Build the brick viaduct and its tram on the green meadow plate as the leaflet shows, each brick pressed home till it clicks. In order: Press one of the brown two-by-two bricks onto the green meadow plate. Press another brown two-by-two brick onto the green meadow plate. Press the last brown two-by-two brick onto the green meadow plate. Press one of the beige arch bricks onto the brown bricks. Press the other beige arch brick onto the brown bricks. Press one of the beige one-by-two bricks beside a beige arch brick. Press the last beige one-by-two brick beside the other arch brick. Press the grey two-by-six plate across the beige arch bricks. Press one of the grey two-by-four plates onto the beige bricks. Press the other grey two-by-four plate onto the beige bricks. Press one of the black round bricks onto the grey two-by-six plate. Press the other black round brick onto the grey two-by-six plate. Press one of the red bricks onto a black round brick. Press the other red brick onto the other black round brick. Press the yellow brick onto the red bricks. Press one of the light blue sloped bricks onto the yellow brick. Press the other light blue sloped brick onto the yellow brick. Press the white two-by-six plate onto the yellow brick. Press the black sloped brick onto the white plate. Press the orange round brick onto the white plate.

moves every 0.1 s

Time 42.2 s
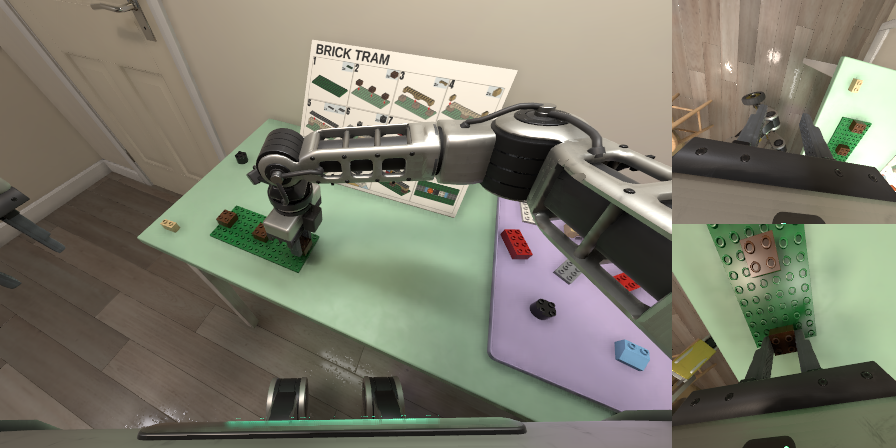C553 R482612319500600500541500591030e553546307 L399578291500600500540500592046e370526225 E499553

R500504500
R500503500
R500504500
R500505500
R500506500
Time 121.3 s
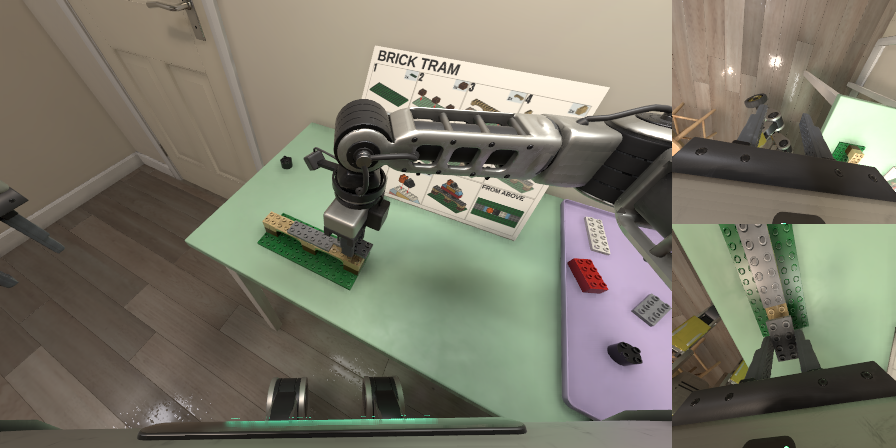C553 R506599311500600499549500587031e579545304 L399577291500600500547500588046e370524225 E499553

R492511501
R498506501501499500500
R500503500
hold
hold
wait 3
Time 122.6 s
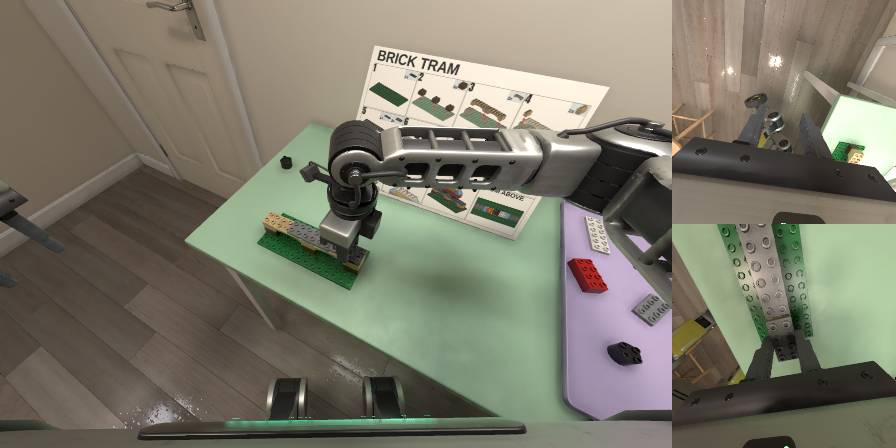C553 R505604312500600500548500588031e577548303 L399577291500600500547500588046e370524225 E499553

R499503501
R499504501
R500505500
R500508500
R500512500
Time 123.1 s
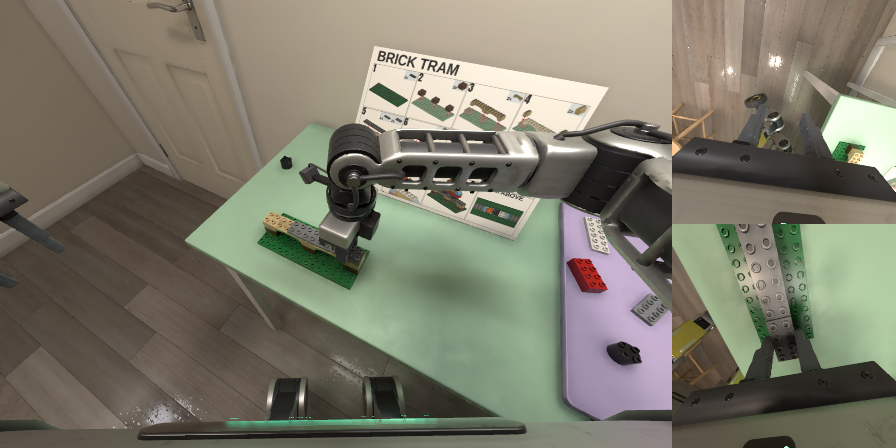C553 R505605312500600501548500588031e577549304 L399577291500600500547500588046e370524225 E499553

R500516500
R500515499
R500513499
R500507499
R500502500
R500500500
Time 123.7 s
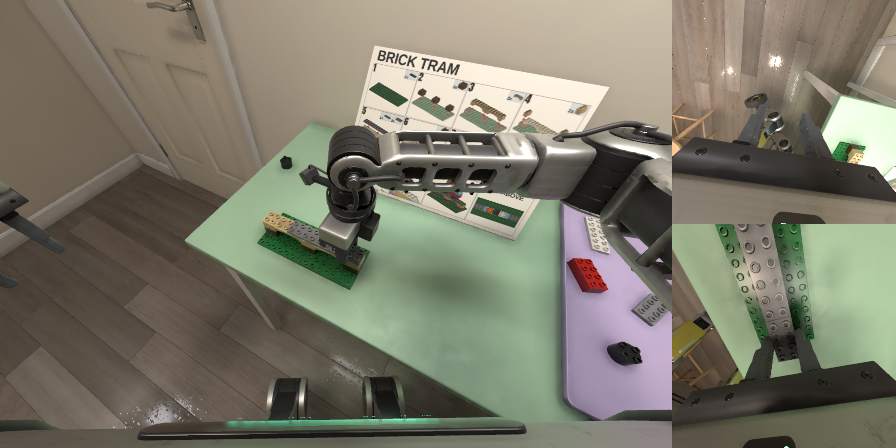C553 R505606312499600501548500588031e577549303 L399578291500600500547500588046e370524225 E499553

hold
hold
R500500499499500500515
hold
hold
hold
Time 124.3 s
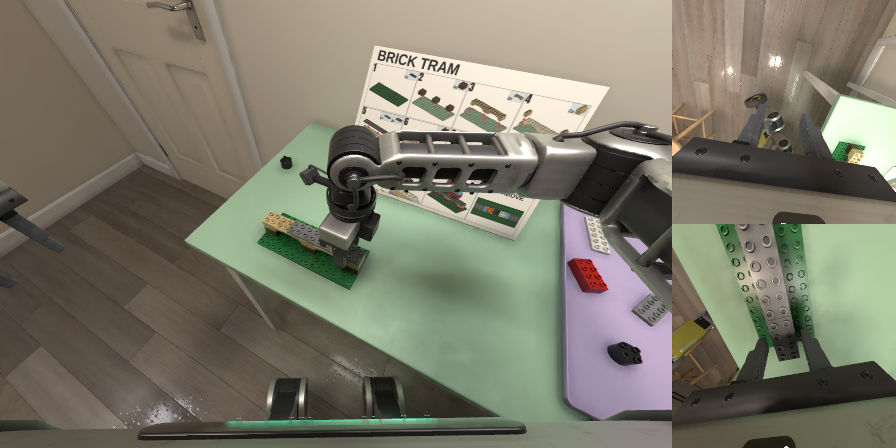C553 R505606312499600500548500588046e577549303 L399577291500600500547500588046e370524225 E499553

R501498500
R505487500500498500500
R512476498500496499500
R529479495500493499500
R545489493500491500500
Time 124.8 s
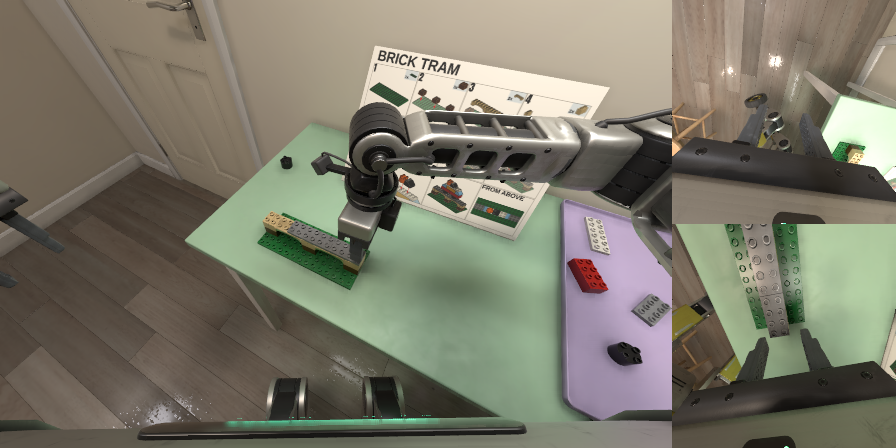C553 R514598310500600500541500591046e583545302 L399578291500600500547500588046e370524225 E499553

R553497491500489500500
R554500490500489500500
R554501491499489500500
R554502491499489500500
R554502491500489499500
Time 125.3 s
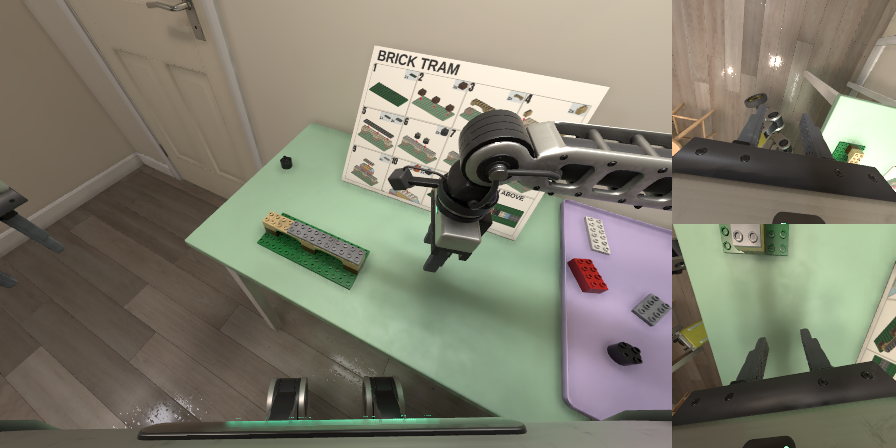C553 R543598305499600500521500598046e610542284 L399577291500600500547500588046e370524225 E499553

R554502491500488499500
R553502491499488500500
R554502491499489500500
R554503491500489500500
R554503490500489499500
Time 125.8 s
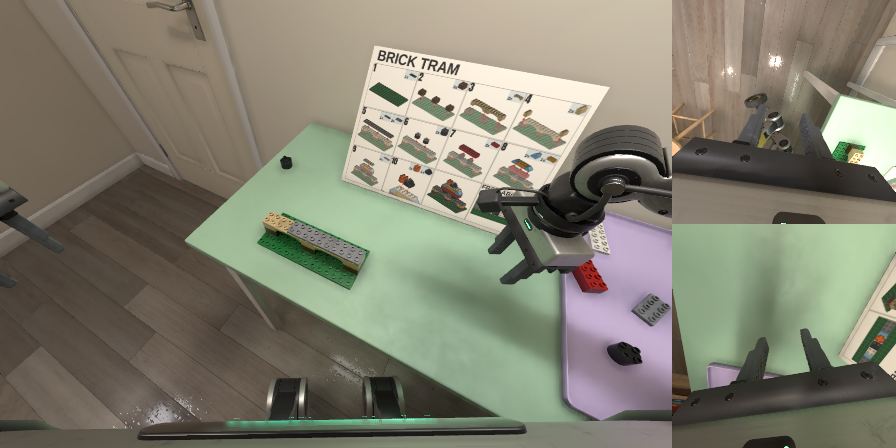C553 R573599300499600500499500600046e626536256 L399577291500600500547500588046e370524225 E499553

R554504490500489499500
R553504491500488500500
R553504491500488500500
R554504491500488499500
R554505491500489499500e500493470
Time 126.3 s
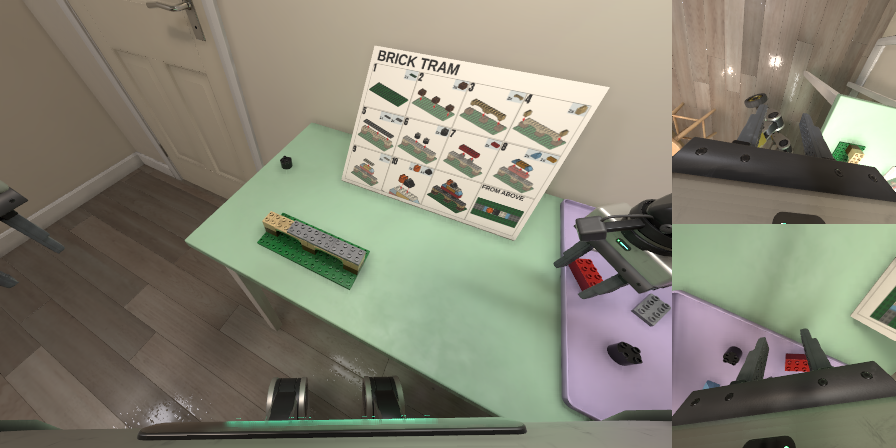C553 R602601295500600500478500598046e629529232 L399577291500600500547500588046e370524225 E499553

R553505491500489500500e498496474
R553505492500488500500
R553506491499488500500
R552505491500489499500
R549504492500490499500
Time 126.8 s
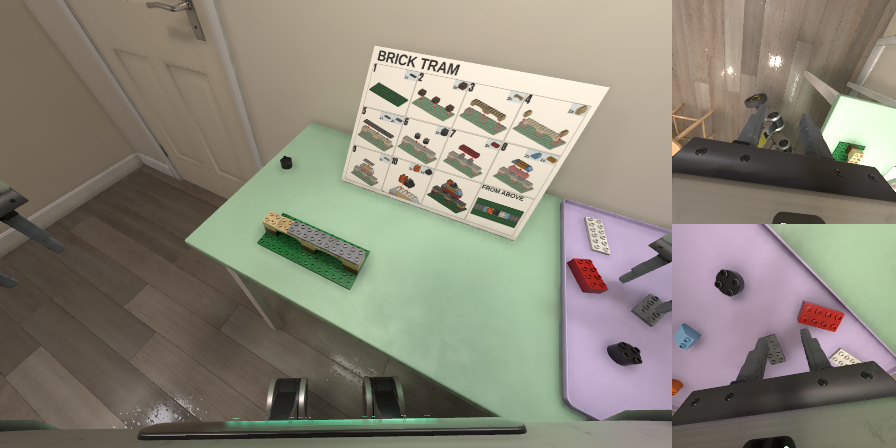C553 R631604290500600500459500591046e628526222 L399578291500600500547500588046e370524225 E499553

R539504493500491500500
R529503495500493500500
R516502497
hold
R500500500
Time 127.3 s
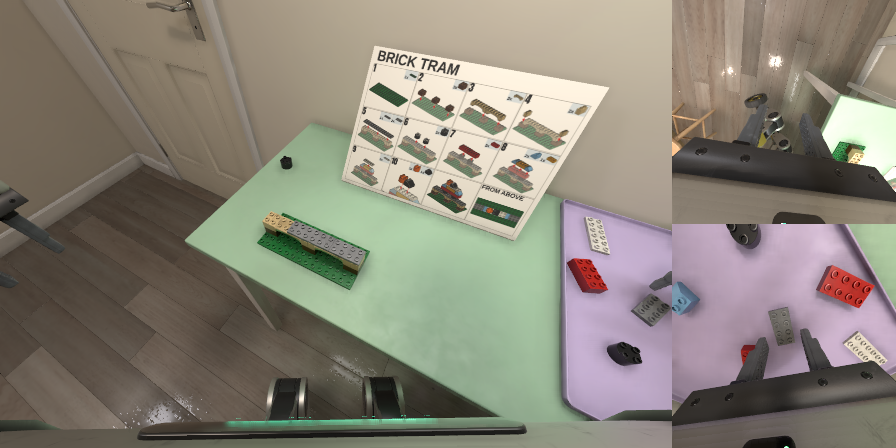C553 R641605288499600500451500587046e628526221 L399578291500600500547500588046e370524225 E499553

hold
hold
R500509499
R501518498
R501522499
R500520500
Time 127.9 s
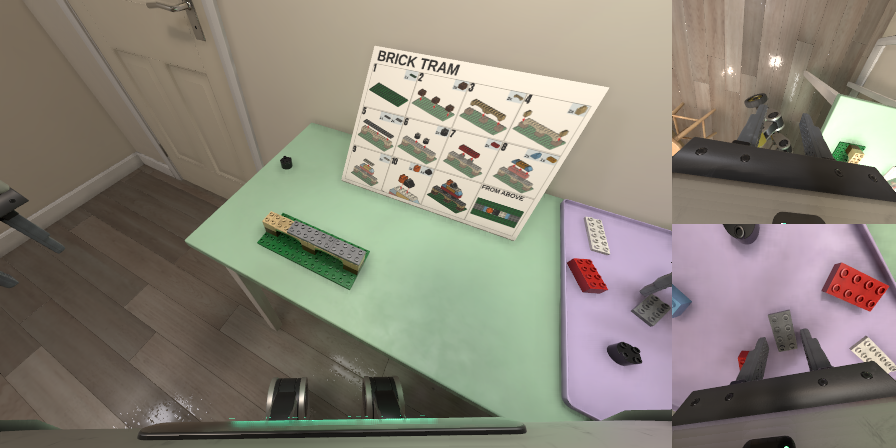C553 R641612287500600500451500587046e628526223 L399578291500600500547500588046e370524225 E499553

R500514500
R500508500
R499504500
hold
R500500500
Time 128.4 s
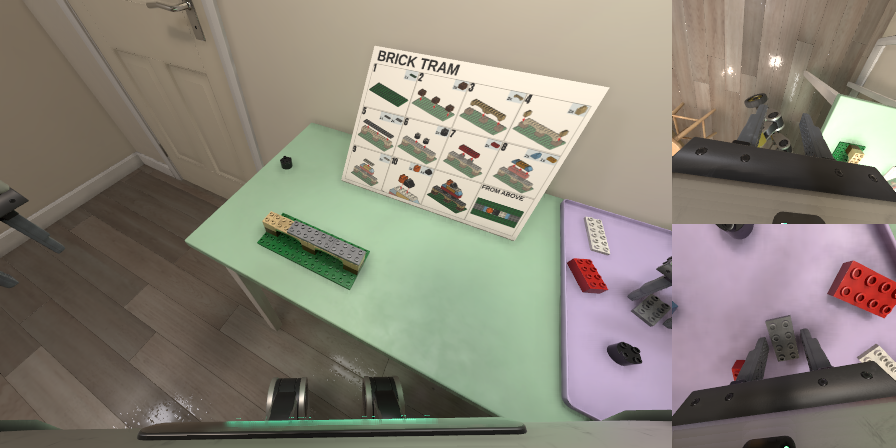C553 R641616287500600500451500587046e629527225 L399578291500600500547500588046e370524225 E499553

hold
R500500500500500500460
R500500500500500500460
R500500500500500500469
hold
R500497500
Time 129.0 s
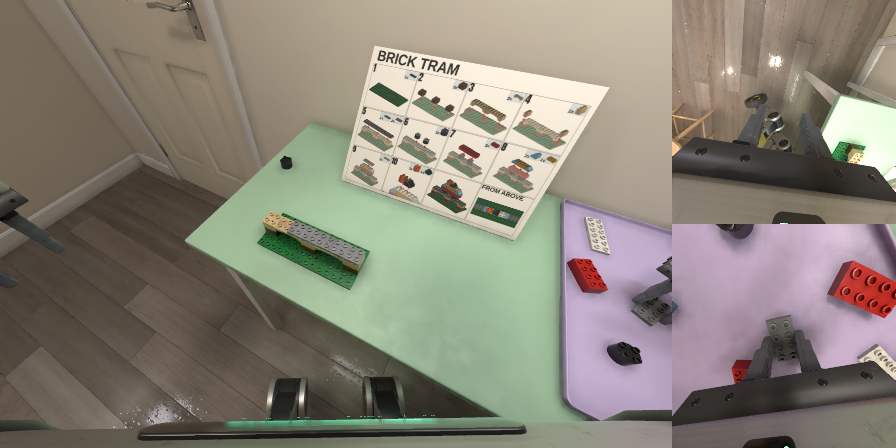C553 R641616287500600500451500587031e629527225 L399578291500600500547500588046e370524225 E499553

R500484500500501500500e499500491
R496471501e498500487
R479471505500504500500
R462478510500507500500
R452487513500509500500
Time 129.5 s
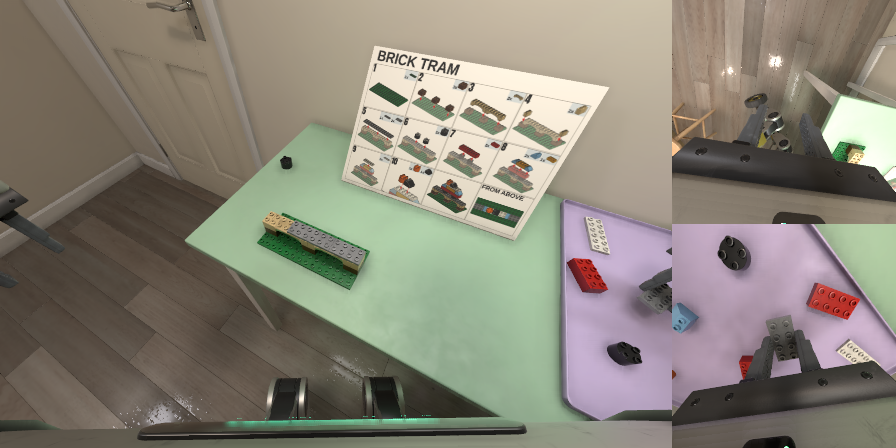C553 R633604290500600500457500590031e628526221 L399577291500600500547500588046e370524225 E499553

R449493513500509500500
R447496513500508500500
R447496513500508500500
R448496513500509501500
R448496513500509501500
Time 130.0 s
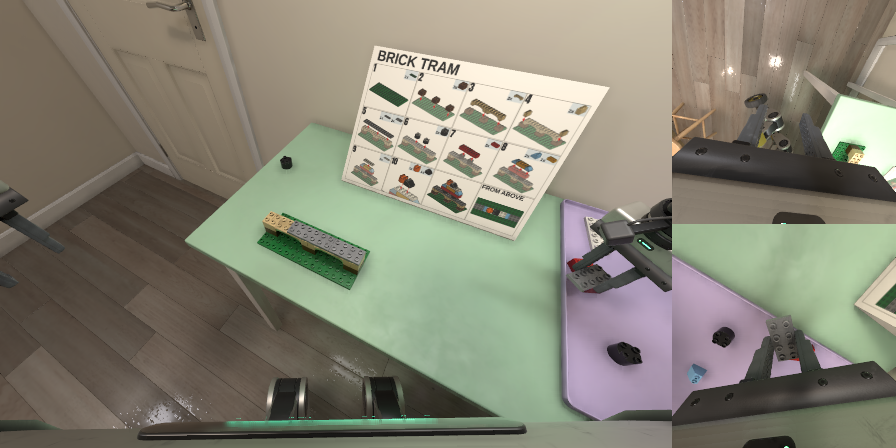C553 R604601297500600500472500596031e629529231 L399577291500600500547500588046e370524225 E499553

R448496513500509500500
R448496513500509500500
R448496513500509501500
R447496513500509501500e490509547
R447497513500509500500
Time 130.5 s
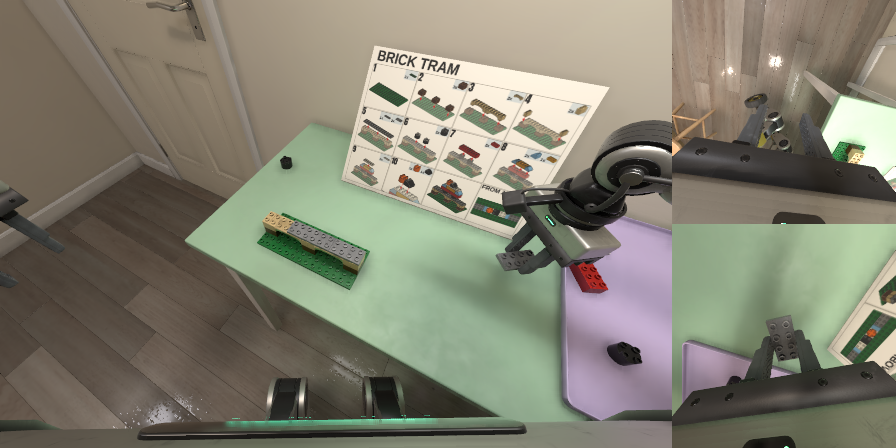C553 R579599303500600500487500599031e627535254 L399577291500600500547500588046e370524225 E499553

R448497514500509500500
R448498513500509501500
R448498513500508501500
R448497513500508500500
R448497514501509500500e462505544
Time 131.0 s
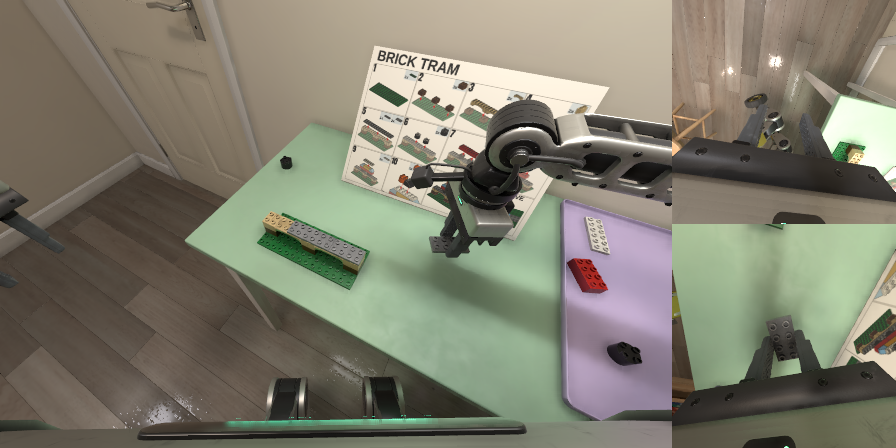C553 R547598311500600499504501600031e612540281 L399577291500600500547500588046e370524225 E499553

R447498513501509500500e459502541
R448499513500509500500e457504536
R448498513500508501500
R447498513501508501500
R447499513501509500500
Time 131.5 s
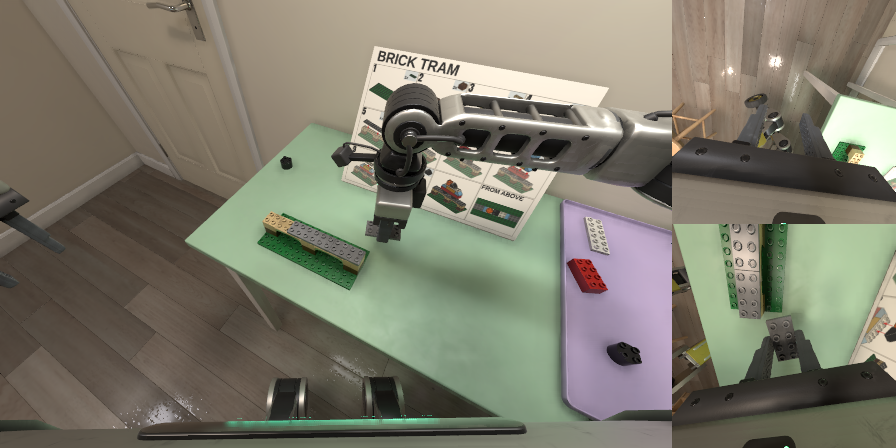C553 R518597319500600500521500598031e588542300 L399578291500600500547500588046e370524225 E499553

R448499513501509500500
R448499513501508501500
R448499513500508501500
R448500513500509501500
R448500514501508501500
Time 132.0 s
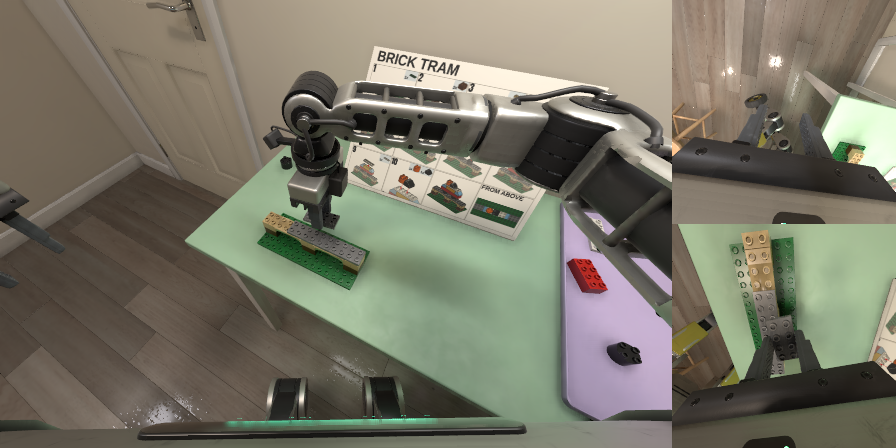C553 R490597326500600499537501593031e560543308 L399578291500600500547500588046e370524225 E499553

R451501513501508500500
R456503512501507500500
R468507509501505501500
R482511506501503501500
R493511503
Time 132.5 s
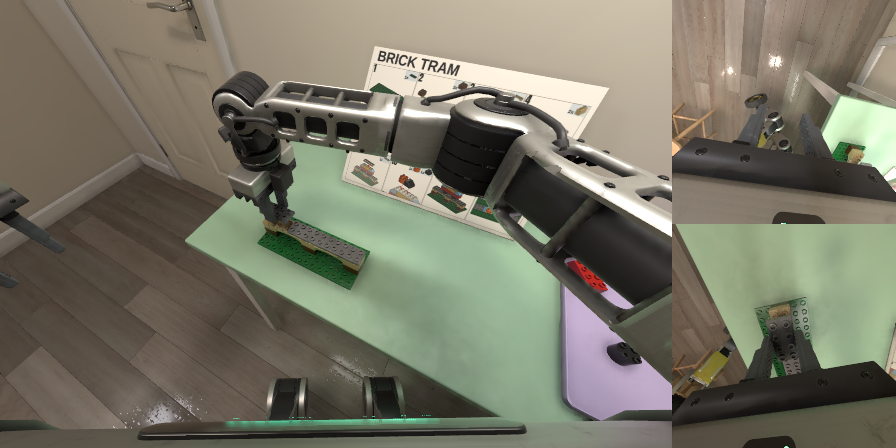C553 R470599331500600500547500588031e538543306 L399578291500600500547500588046e370524225 E499553

R498507501500501500500
hold
hold
hold
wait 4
R500507501
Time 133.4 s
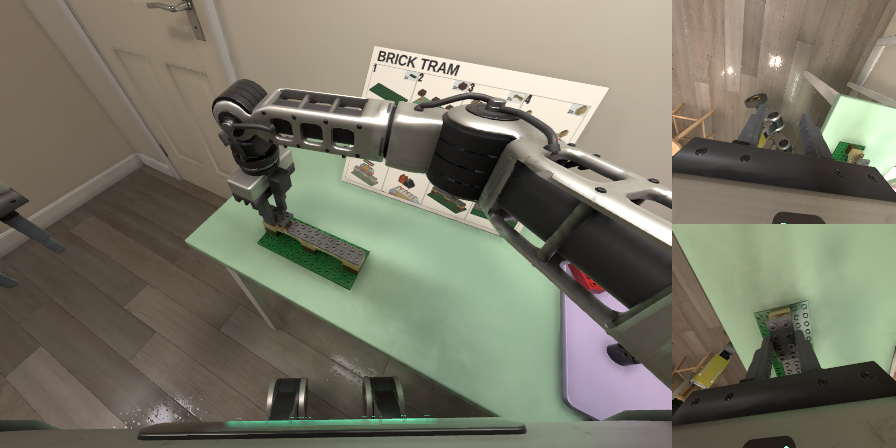C553 R469601331500600500548500588031e537544306 L399578291500600500547500588046e370524225 E499553

R501512501501499501500
R501509500
R501504499500500500500
R500503499
R500504499
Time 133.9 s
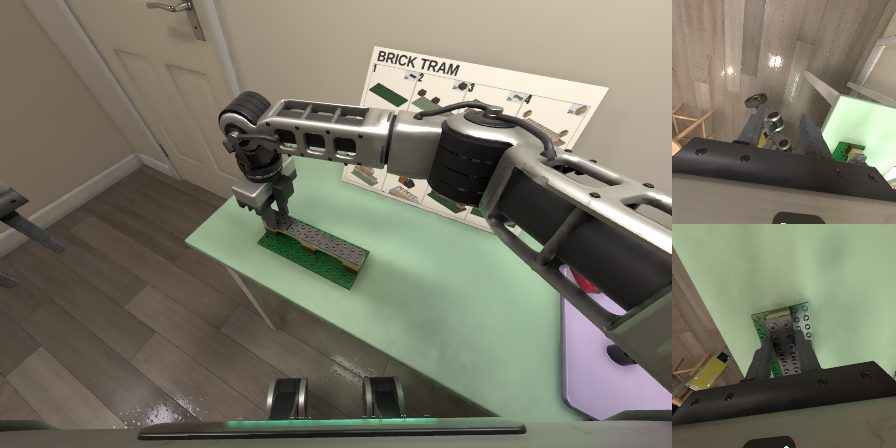C553 R470605331500600500547500588031e537546305 L399578291500600500547500588046e370524225 E499553

R500506500
R500509500
R500513500
R500516500
R501514500
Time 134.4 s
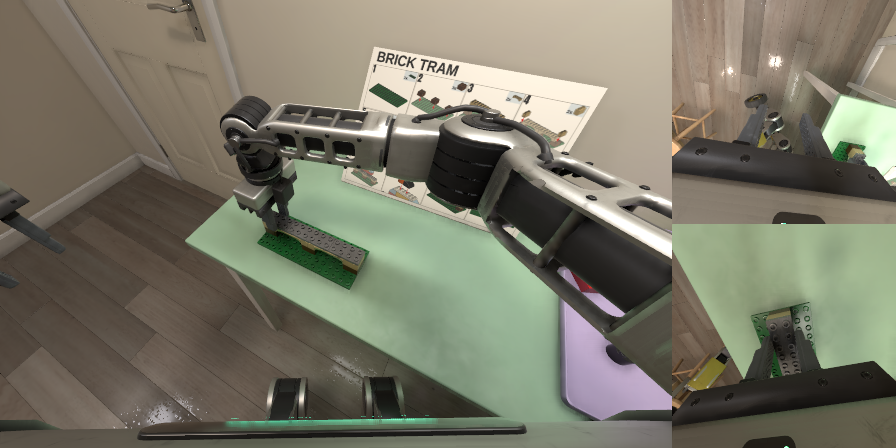C553 R469606331500600501547500588031e537546306 L399578291500600500547500588046e370524225 E499553

R501513500
R501508500
R500502500
R500501500
hold
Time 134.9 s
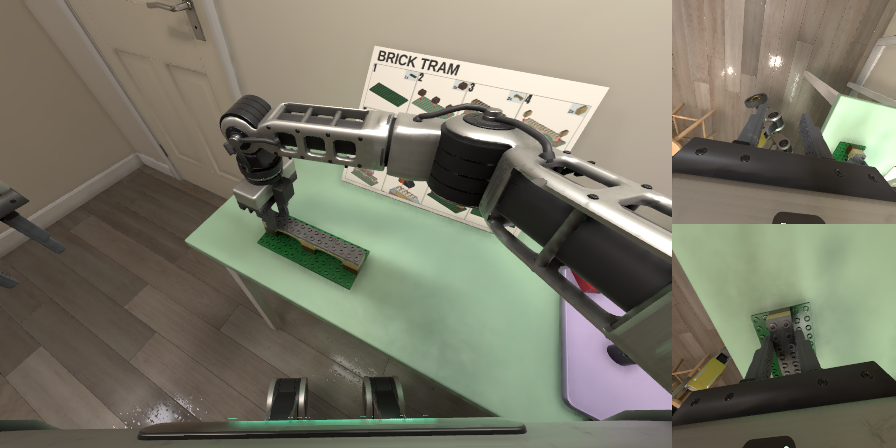C553 R470606331500600501547500588031e537546305 L399578291500600500547500588046e370524225 E499553

hold
hold
R500501500500500500515
hold
hold
hold
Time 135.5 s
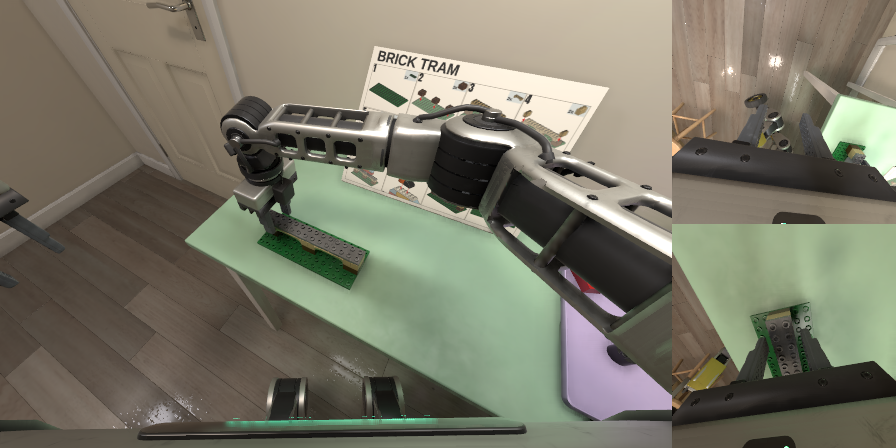C553 R470606331500600501547500588046e537546305 L399578291500600500547500588046e370524225 E499553

R501497499
R505486499
R512476498499500500500
R528480494
R544490491
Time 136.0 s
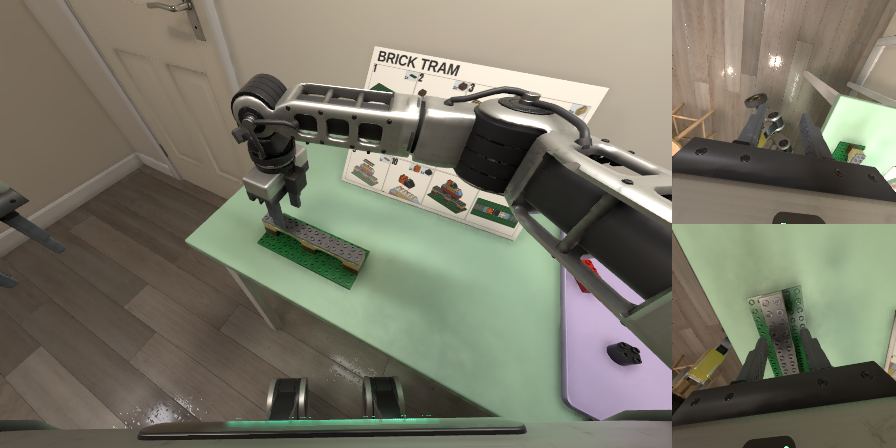C553 R479598329499600500547500588046e545543307 L399578291500600500547500588046e370524225 E499553

R553497489
R554500488
R553502488
R553503488
R554503488
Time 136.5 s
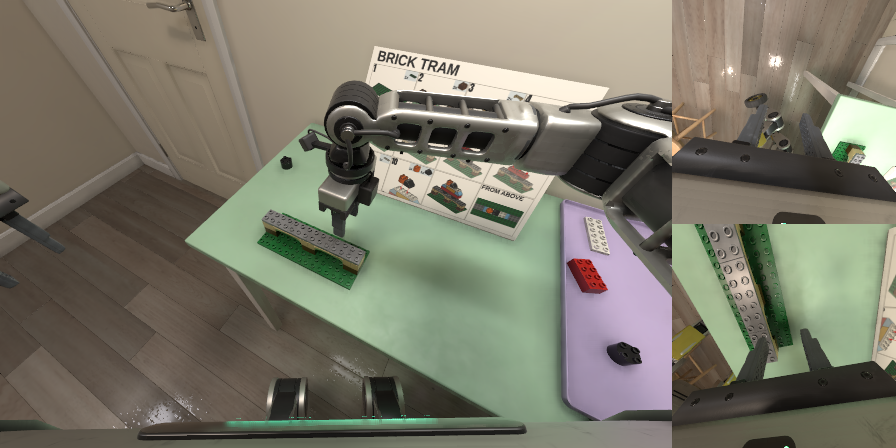C553 R507598323499600500547500588046e575544305 L399578291500600500547500588046e370524225 E499553

R554502488
R553502488
R553502488
R553502487
R553502487
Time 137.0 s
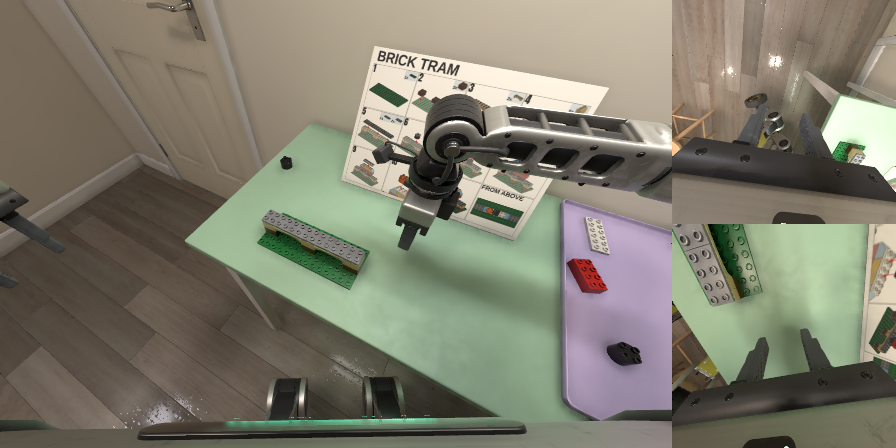C553 R536599316499600500547500588046e602543291 L399578291500600500547500588046e370524225 E499553

R552502486
R552502484
R551502482
R550503480
R549503478
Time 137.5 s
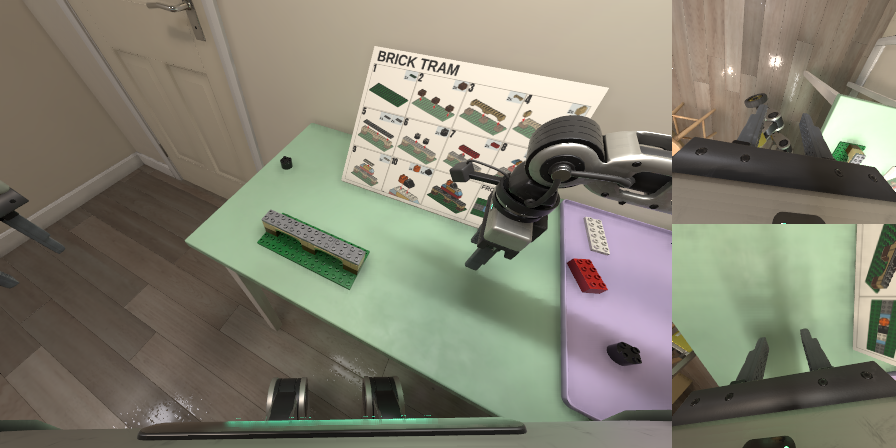C553 R564600306499600500547500588046e621539267 L399578291500600500547500588046e370524225 E499553

R549503477
R548503475
R547504473
R545504471
R545504470
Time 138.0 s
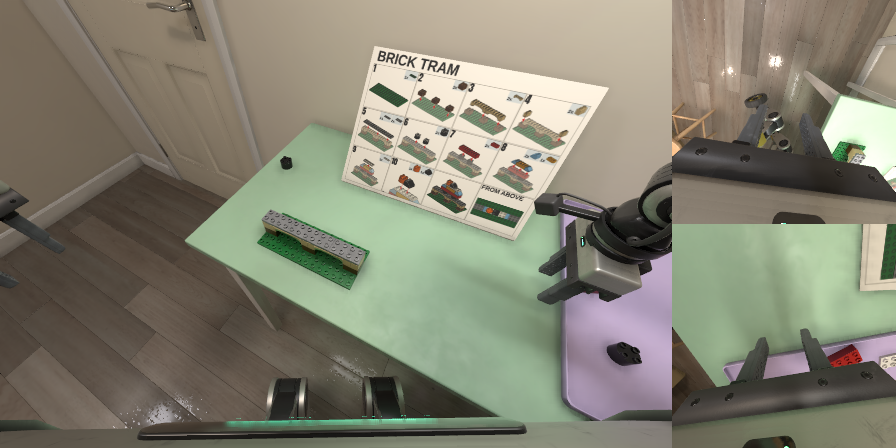C553 R590602292499600500547500588046e629530237 L399578291500600500547500588046e370524225 E499553

R544504469e497484447
R542505467
R539505467
R536505467
R529504473
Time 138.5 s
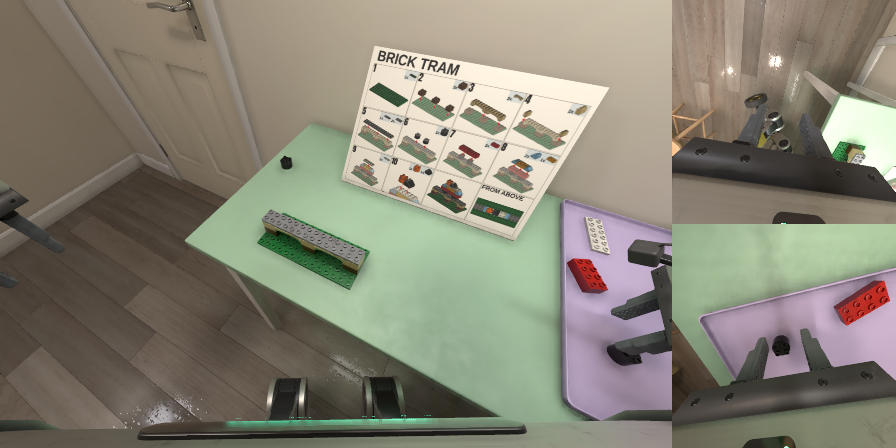C553 R611605274500600500547500588046e625521211 L399578291500600500547500588046e370524225 E499553

R521503480
R512502489
hold
hold
hold
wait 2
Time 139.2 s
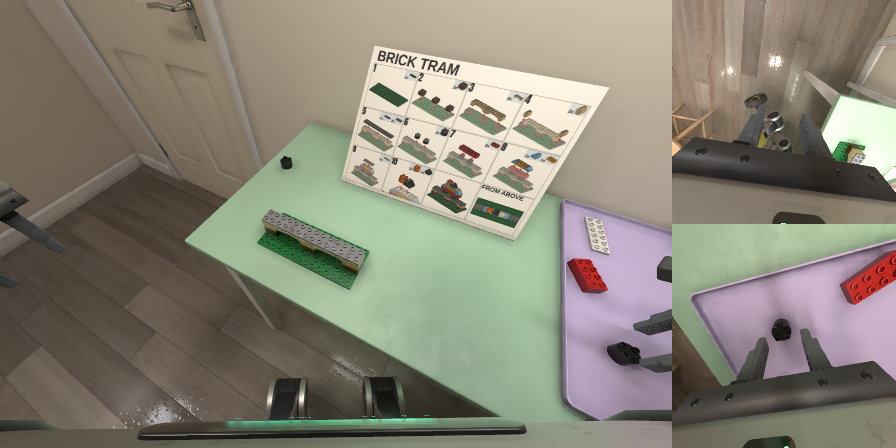C553 R615605270500600500547500588046e623518206 L399578291500600500547500588046e370524225 E499553

R499508498e501503501
R498515497e502505504
R498518498
R499517499
R500512500
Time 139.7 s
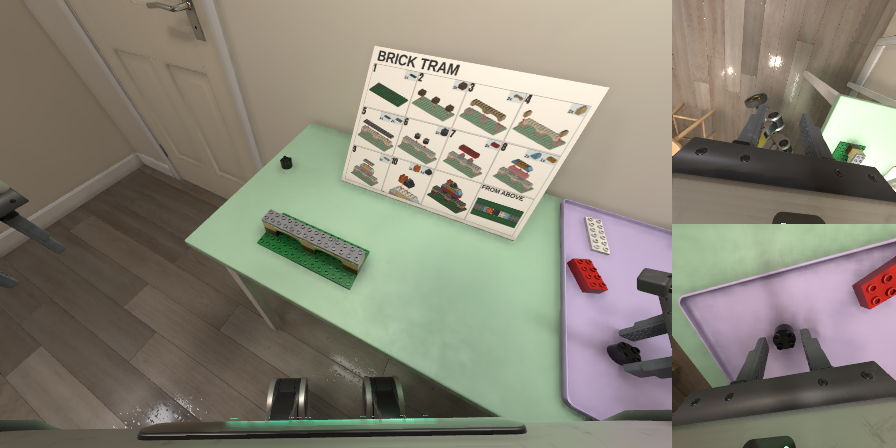C553 R615612269500600500547500588046e624520208 L399578291500600500547500588046e370524225 E499553

R500507500
R501503500
R500501500
hold
R500500500
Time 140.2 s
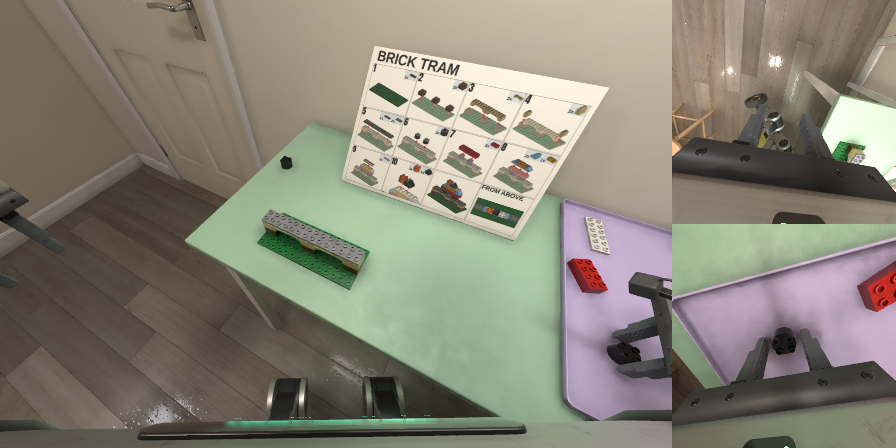C553 R615614269500600500547500588046e624520209 L399578291500600500547500588046e370524225 E499553

R500500500500500500460
R500500500500500500460
R500500500500500500466
hold
R500497500
R499484501
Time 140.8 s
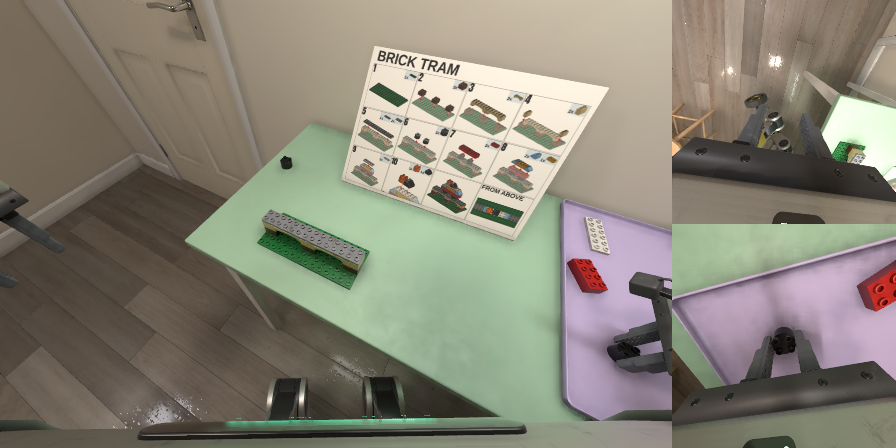C553 R615614269500600500547500588030e624520209 L399578291500600500547500588046e370524225 E499553

R497470504
R486470516
R473477530
R466485539
R463490541
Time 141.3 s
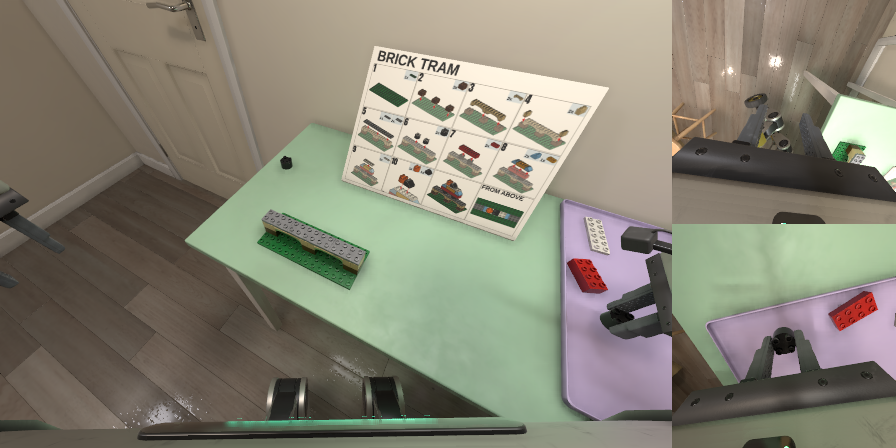C553 R605601281500600500547500588030e627522216 L399578291500600500547500588046e370524225 E499553

R460493539
R458494535
R454495530
R451496526
R449496523
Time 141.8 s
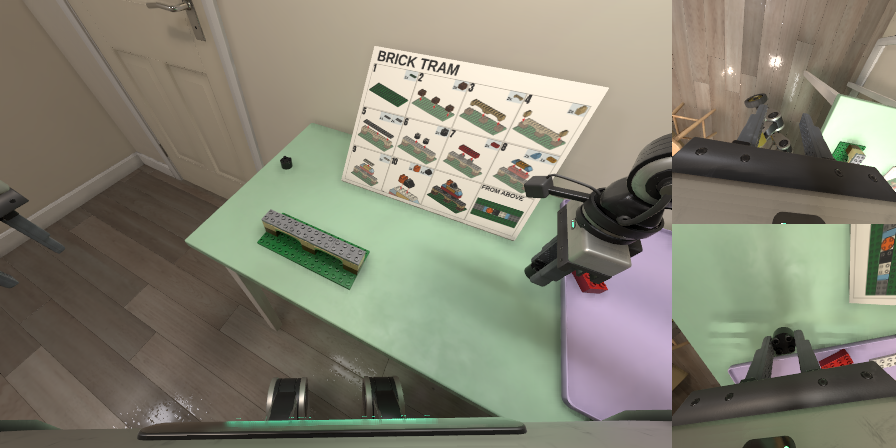C553 R581598299500600500547500588030e629533245 L399578291500600500547500588046e370524225 E499553

R449496520e485512556
R448497516
R447497514
R445498513
R445498512
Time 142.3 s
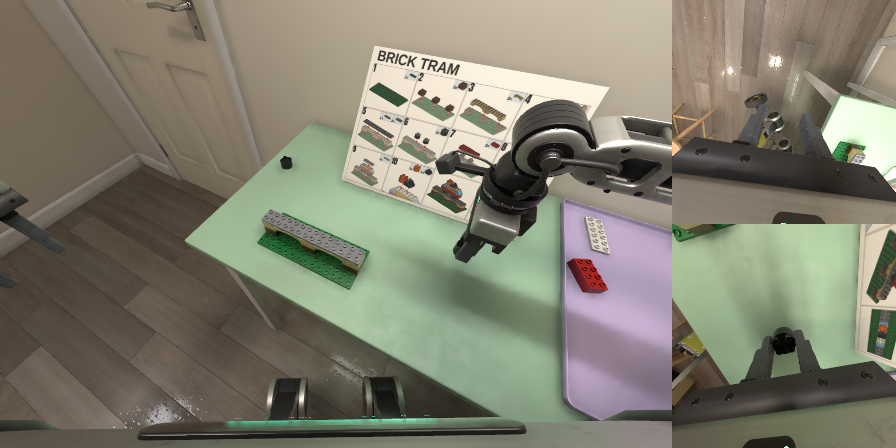C553 R555596307500600500547500588030e617540276 L399577291500600500547500588046e370524225 E499553

R445498510
R445498509
R446498509
R446498509
R445498509e450499529
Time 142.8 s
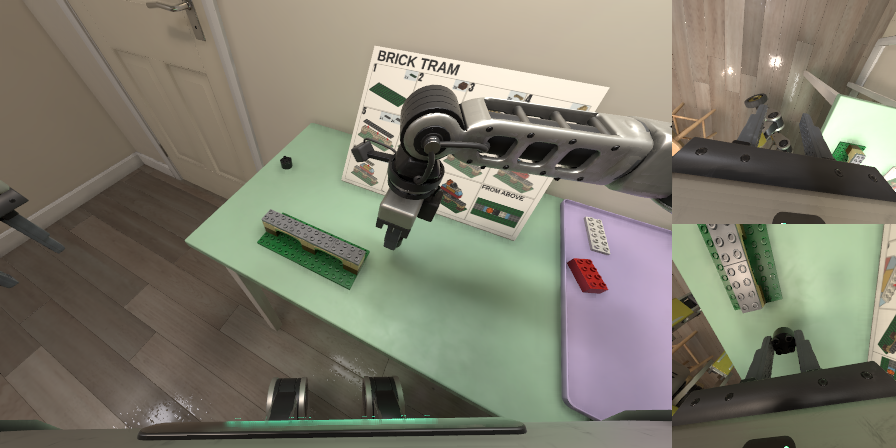C553 R522595313500600499547500588030e593544298 L399577291500600500547500588046e370524225 E499553

R445498509
R448499508
R453501507
R466507506501500500500
R480512504
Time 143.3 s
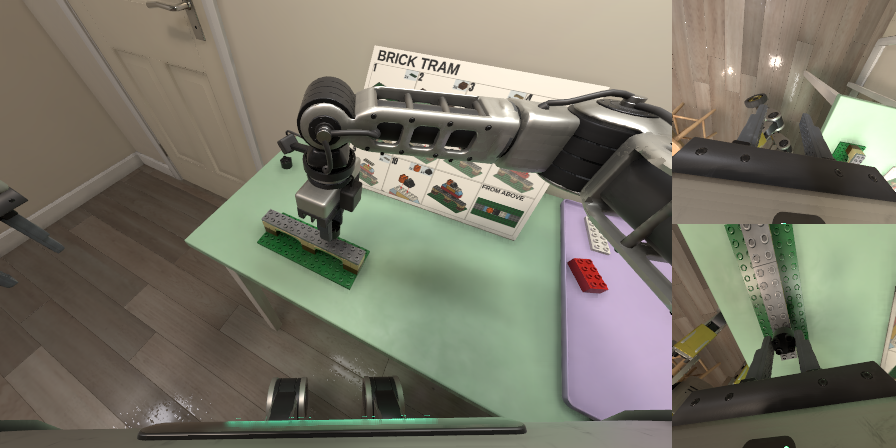C553 R497595317501600500547500588030e568544307 L399577291500600500547500588046e370524225 E499553

R492511501
R498506500
hold
hold
hold
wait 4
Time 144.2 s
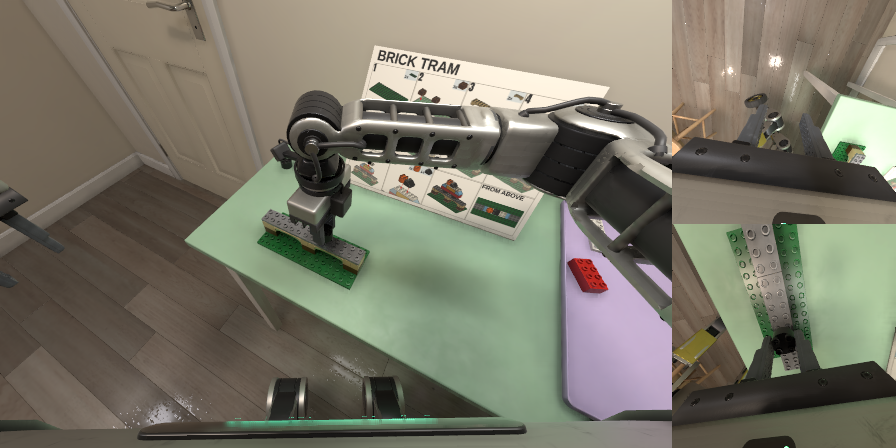C553 R494598318500600500547500588030e566545307 L399577291500600500547500588046e370524225 E499553

R500505500
R500508500
R500507500
R500504500
R500503500
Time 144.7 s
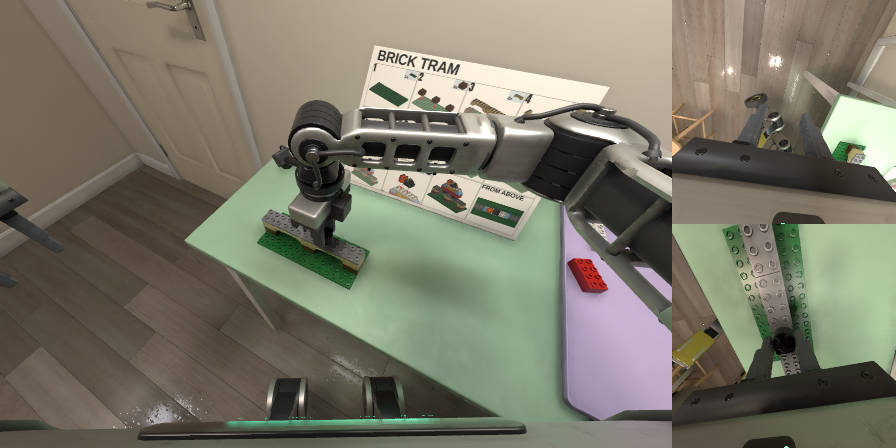C553 R494601318500600500547500588030e566547307 L399577291500600500547500588046e370524225 E499553

R500503500
R500505500
R500507500
R500509500
R500510500
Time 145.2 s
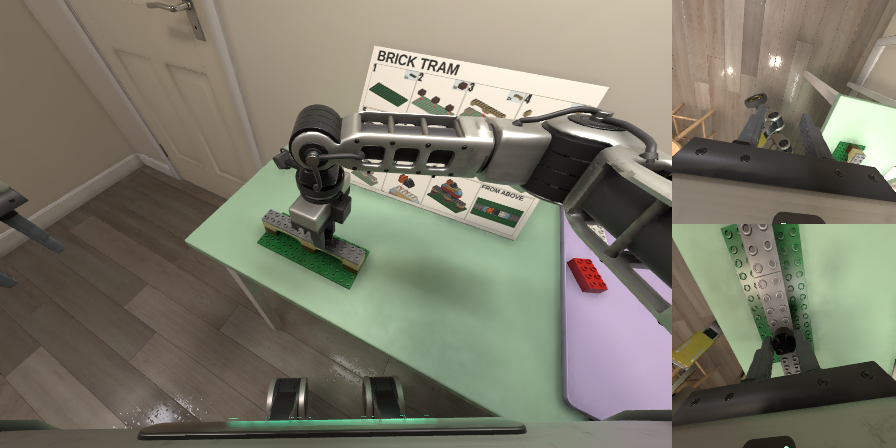C553 R494603318500600500547500588030e565547307 L399577291500600500547500588046e370524225 E499553

hold
hold
R500505500
R500502500
R500501500
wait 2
R500501500500500500516
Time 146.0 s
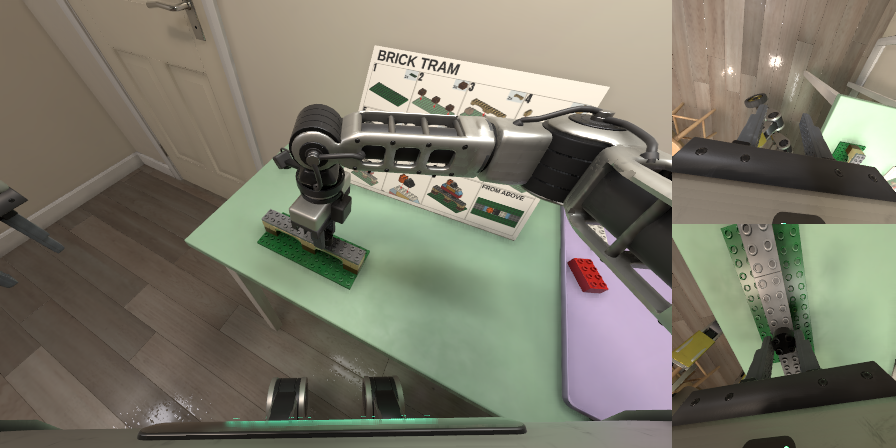C553 R494602318500600500547500588030e566547307 L399577291500600500547500588046e370524225 E499553

hold
hold
hold
R500492500500501500500
R501478501
